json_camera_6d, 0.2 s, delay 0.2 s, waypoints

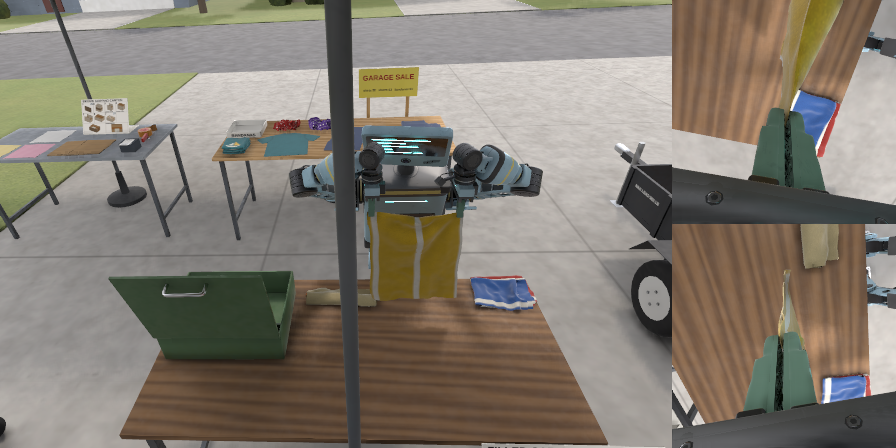R 122 -41 1404, 4 84 54, 3 -54 84, 2. L 421 -37 1391, 5 84 54, 5 -55 84, 2. Base. Camera 1265, -5 -83 -56
{"right": {"position": [0.122, -0.041, 1.404], "rotation": [-0.999, 0.020, 0.043, 0.025, -0.540, 0.841], "gripper": 0.002}, "left": {"position": [0.421, -0.037, 1.391], "rotation": [-0.998, 0.015, 0.066, 0.047, -0.546, 0.836], "gripper": 0.002}, "base": [0.000, 0.000, 0.000]}

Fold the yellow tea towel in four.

{"right": {"position": [0.120, -0.074, 1.383], "rotation": [-0.999, 0.008, 0.054, 0.040, -0.562, 0.826], "gripper": 0.000}, "left": {"position": [0.419, -0.070, 1.370], "rotation": [-0.997, 0.004, 0.074, 0.059, -0.562, 0.825], "gripper": 0.000}, "base": [0.000, 0.000, 0.000]}
